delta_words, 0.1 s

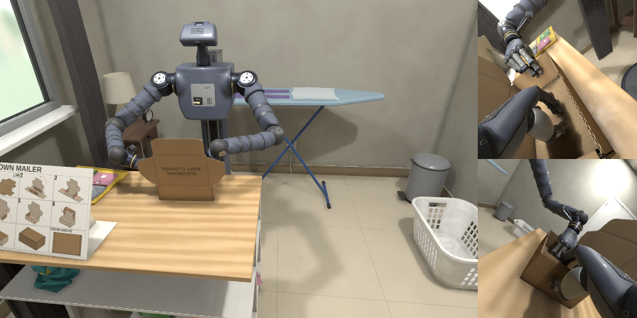R -351 691 1141, 47 88 -5, 88 -47 -5, 14, tips 16 35 122, 23 64 125, 7 64 125, -11 46 60, -22 41 51. L -204 728 1129, -1 100 -1, 100 0 -7, 21, tips 15 -30 123, 23 -65 125, 6 -67 125, -10 -41 65, -21 -39 59. Base. Camera 745, -2 47 88, 100 3 0

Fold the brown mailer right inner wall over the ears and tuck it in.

R left 2 down 27 tipaway 1 tipleft 2 close 14t503525489i498486495m499486493r500499499l500501499 L right 1 down 12 tipaway 1 open 4t500503501i500498501m500500500r500500500l500500500 B500500500
